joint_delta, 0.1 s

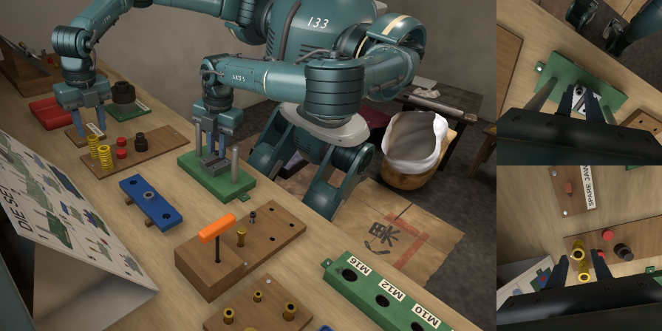R joints 101 37 -110 78 -78 79 -53, 551 -234 90, 0 0 -100, -100 -1 0, 42. L joints 99 13 -105 111 93 -74 116, 339 -12 61, 0 0 -100, -33 94 0, 21. Torso joints 351. Base. Camera 796 547 573, -57 -55 -61, -74 67 7

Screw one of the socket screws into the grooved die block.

L502500498500501502800500 B500500500
